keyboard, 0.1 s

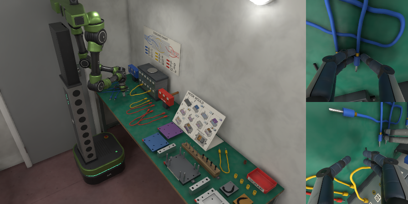R -278 1259 1946, 6 88 48, -4 -48 88, 28, tips 0 -23 146, 12 22 146, -12 22 147. L -313 1313 2137, 2 100 0, -7 0 100, 12, tips 0 16 145, 12 -12 147, -12 -14 147. Base. Camera 2150, 0 57 82, 100 1 0

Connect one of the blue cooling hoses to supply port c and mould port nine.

R> x1 L> x12 thumb 0 -7 -3 index 0 2 -2 middle 0 5 -2
